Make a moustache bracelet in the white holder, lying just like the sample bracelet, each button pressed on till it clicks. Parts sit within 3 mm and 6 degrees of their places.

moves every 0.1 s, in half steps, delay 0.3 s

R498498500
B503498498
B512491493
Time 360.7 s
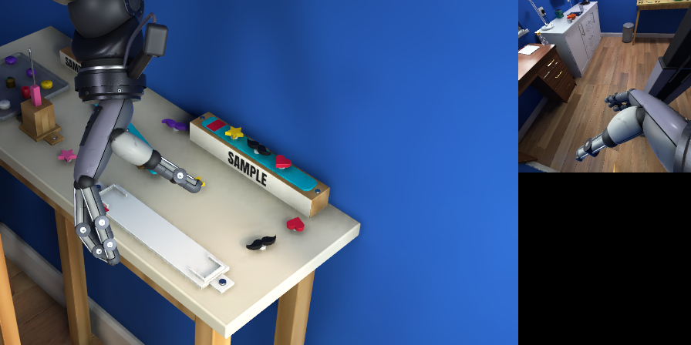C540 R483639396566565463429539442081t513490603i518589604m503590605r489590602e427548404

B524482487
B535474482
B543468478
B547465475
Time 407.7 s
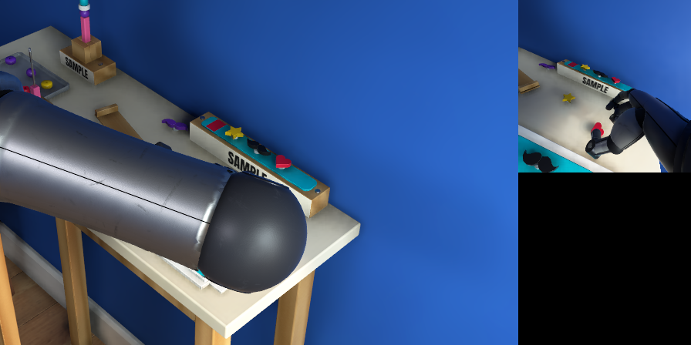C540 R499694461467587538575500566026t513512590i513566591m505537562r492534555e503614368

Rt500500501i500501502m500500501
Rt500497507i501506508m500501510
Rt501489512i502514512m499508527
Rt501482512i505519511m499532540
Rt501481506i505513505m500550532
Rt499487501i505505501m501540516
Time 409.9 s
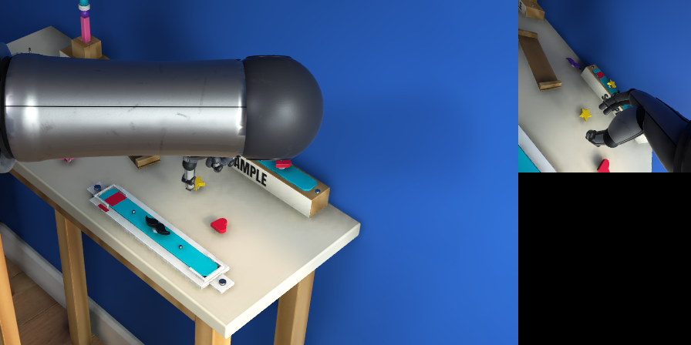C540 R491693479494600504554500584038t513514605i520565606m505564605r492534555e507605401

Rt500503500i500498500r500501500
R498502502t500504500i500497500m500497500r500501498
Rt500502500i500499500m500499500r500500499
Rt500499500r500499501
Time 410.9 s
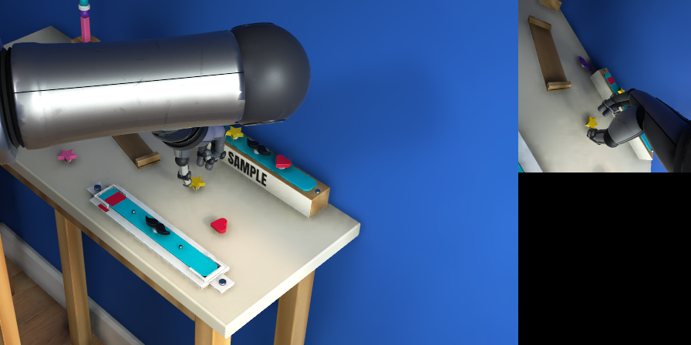C540 R490696481500600500550500587033t513516604i519561605m505562605r492534555e505606408

R496518498t500506499i500497499m500497499r500500498e500520498
R498522498t500502500i500499500m500499500r500501500
R498518500t500505500i500497500m500498500r500500499
Rt500500501i501500500m500500501r500500501
Rt500504500i500498500m500498500r500500499
Rt500498500i500501500m500499500r500500501
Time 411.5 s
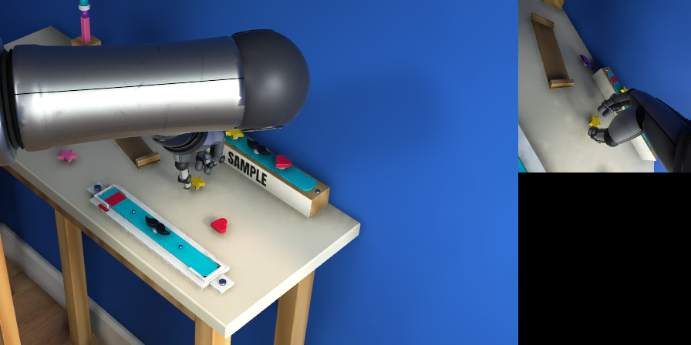C540 R489699481500600500549500587028t513520604i519560605m505560605r492534555e505608408

hold
Ri500501500
Rt500499500
R498500500t500505500i500495500m500495500
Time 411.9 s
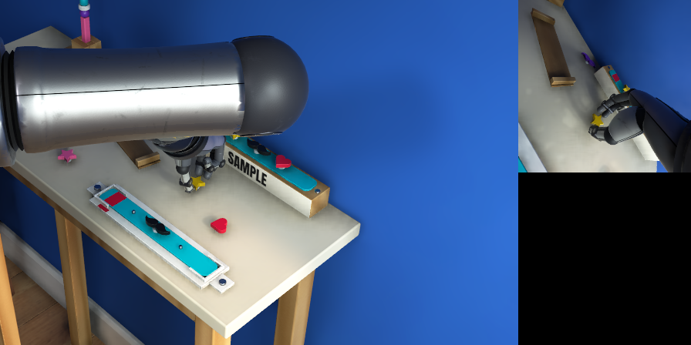C540 R490700481500600500549500587026t513520604i520559605m505559605r492534555e505609408

Rt500505500
Rm500495500
R498500500t500504500i500495500m500495500
Rt500503500i500495500m500495500
Rt500504500i500495500m500495500
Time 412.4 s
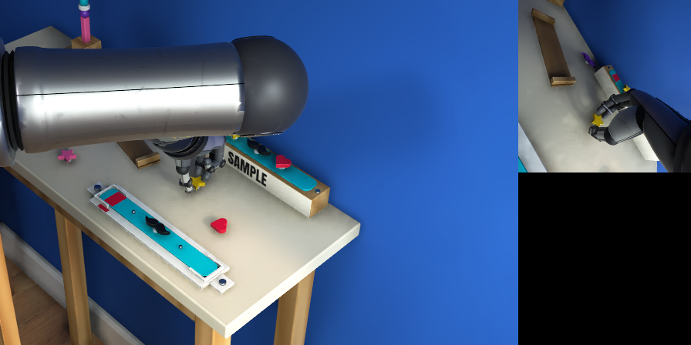C540 R490700481500600500549500587019t513523604i520555605m505555605r492534556e505609408

Rt500504500i500495500m500495500
Rt500499500i500494500m500495500
Ri500494500m500499500
Ri500493499
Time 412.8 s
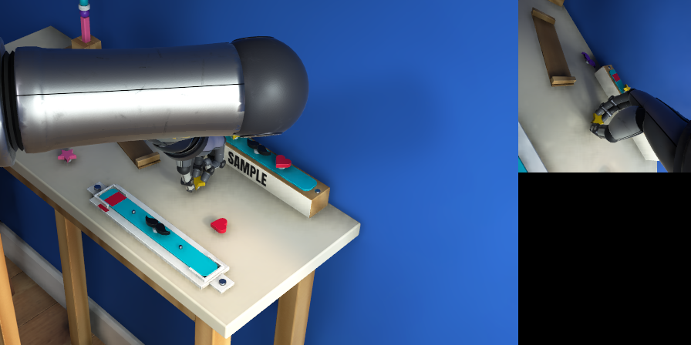C540 R490700481500600500549500587012t513526605i520551606m505550605r492534556e505609408

Rt500506499i499498499m500498499
Rt501512497i499497498m500495498r500500498
Rt502517495i498495497m499493497
Rr500500497
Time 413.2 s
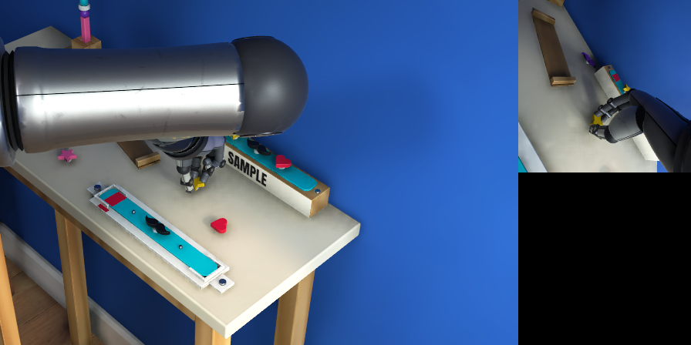C540 R490700481500600500549500587012t512523605i521546606m505549606r492534556e505609408

Ri498493498m499493497
Rm500493497r500500498
Ri499492497r500500498
hold
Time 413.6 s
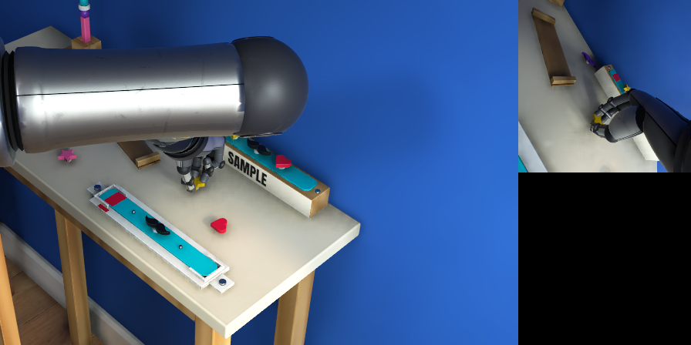C540 R490700481500600500549500587008t513527604i520548605m505548605r492534553e505609408

Rr500500498
hold
Rt501514496r500500498
hold
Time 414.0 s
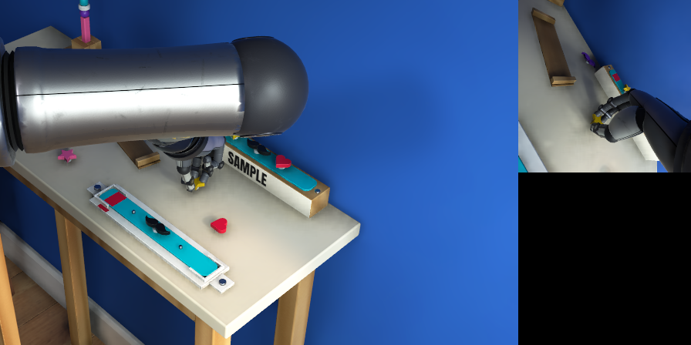C540 R490700481500600500549500587008t513526604i521547605m505547605r492534551e505609408

hold
Rr500501498
hold
hold
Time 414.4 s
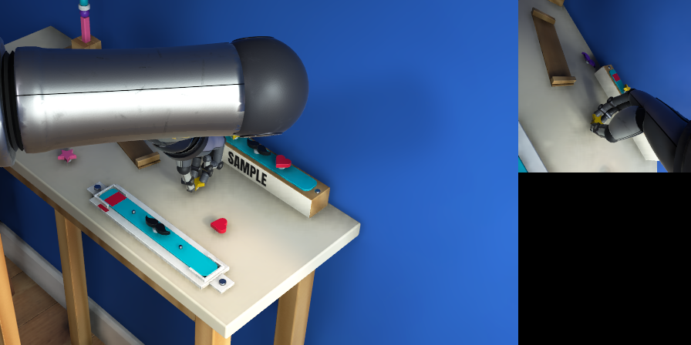C540 R490700481500600500549500587008t513526604i521547605m505547605r492534549e505609408

R496488500
R494476499r500501499
R483462488500504498500
R469458473500510500500
R443464451500520500500
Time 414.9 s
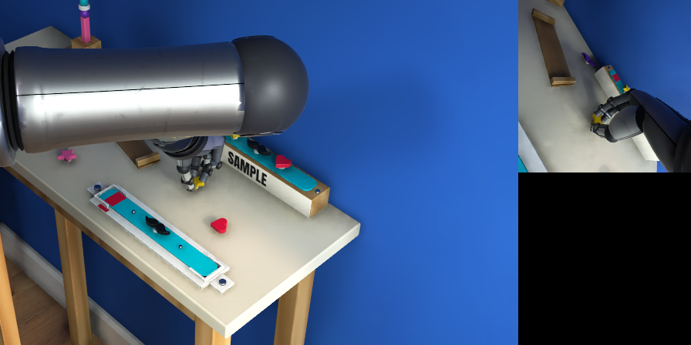C540 R489699481500600500549500587008t512526605i521547605m505547605r492535547e505608408

R421476435500528500500e503514486
R413492428500530500500
R417504432500528500500
R439514450500520500500
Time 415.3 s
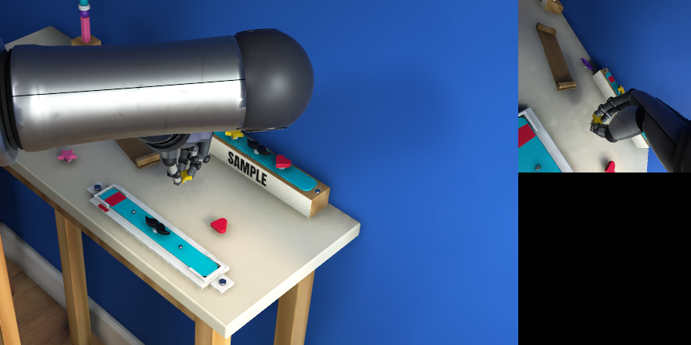C540 R482693474500600500557500582008t512526605i521547605m505547605r492536546e506606405

R459518468500512500500
hold
R489508495
hold
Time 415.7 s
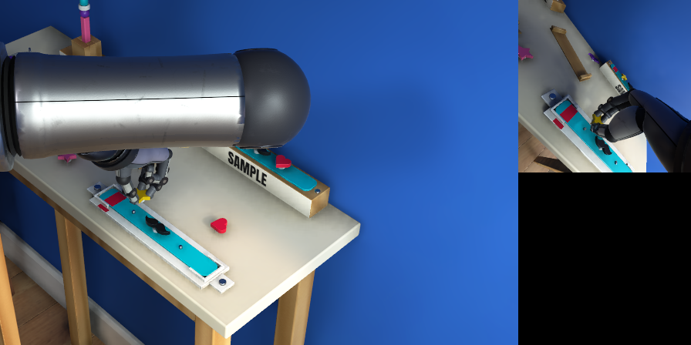C540 R471694465500600501567500574008t512526605i521547605m505547605r492536546e505611406

hold
hold
hold
hold
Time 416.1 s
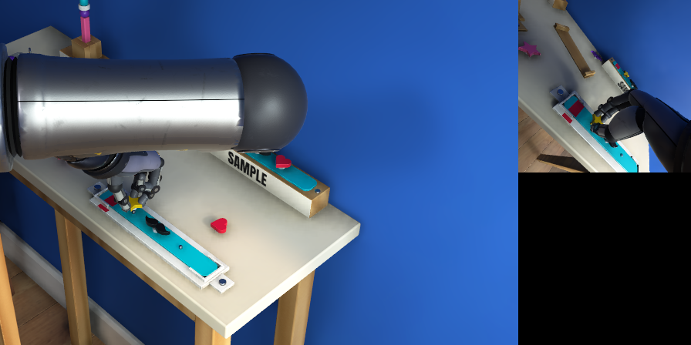C540 R470695464500600500568500574008t512526605i521547605m505547605r492536546e505613407

hold
Rt503514496
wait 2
R500502500500504500500
R500504500
R500506500500504500500
R498508502
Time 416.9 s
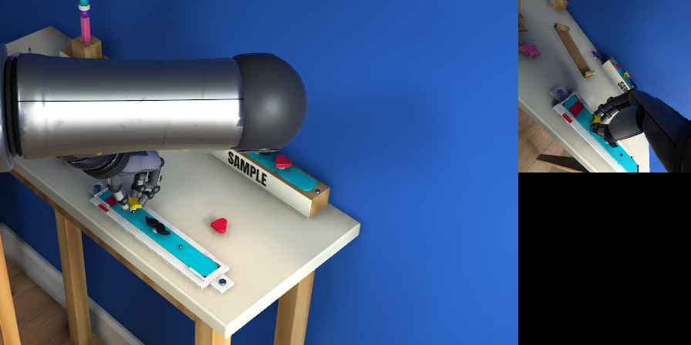C540 R470695464500600500568500574008t513526605i521547605m505547605r492536546e505613407

hold
R498506500
hold
R498502500
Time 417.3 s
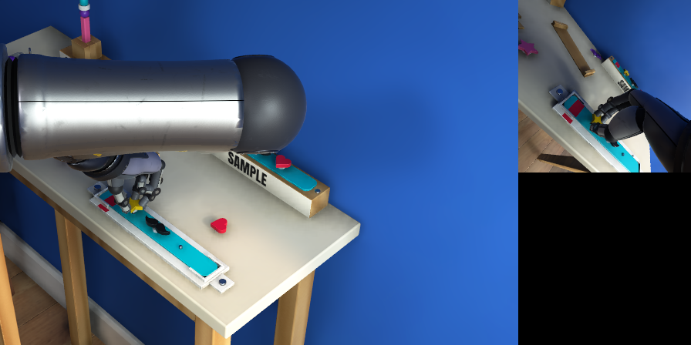C540 R470697464500600500569500572008t514526605i521547605m505547605r492536546e505614407

hold
hold
R498506500
R498512500
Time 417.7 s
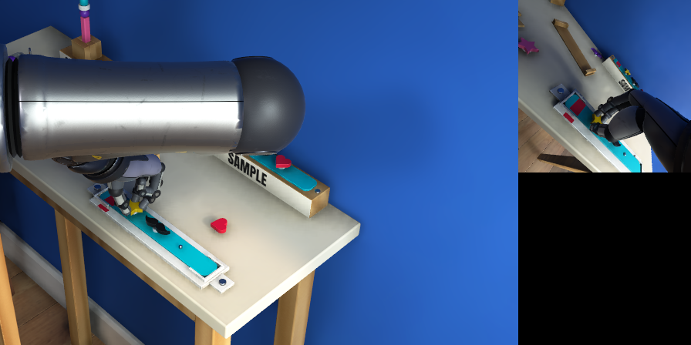C540 R470697464500600500569500572008t514526605i521547605m505547605r492536546e505614407

R498514500t501514496
R498516500
hold
hold
hold
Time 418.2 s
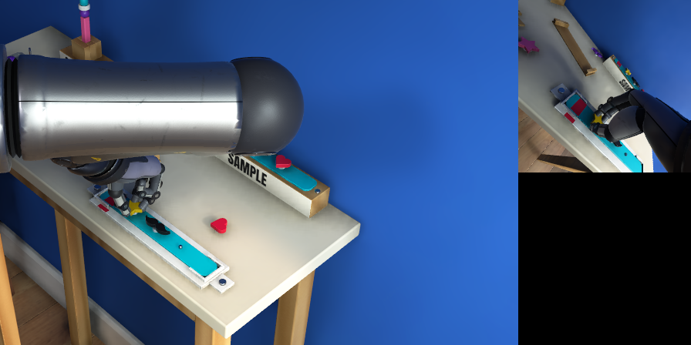C540 R470698464500600501569499572008t513526605i521547605m505547605r492536546e505614408

R498504500t500507498i499497499m500497499
R498498500t500501500i500500501m500500501
R498496500t500499500i500502500m500502500
Rt500497500i500503500m500503500
Rt500496500i500504499m500504499
